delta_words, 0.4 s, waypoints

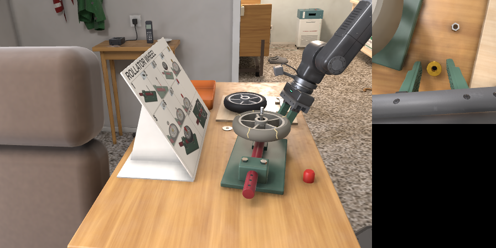R 264 430 933, -43 90 -4, -9 0 100, 41. Camera 457, -1 41 91, 100 4 0

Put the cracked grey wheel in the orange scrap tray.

R left 1 up 18 near 1 open 12
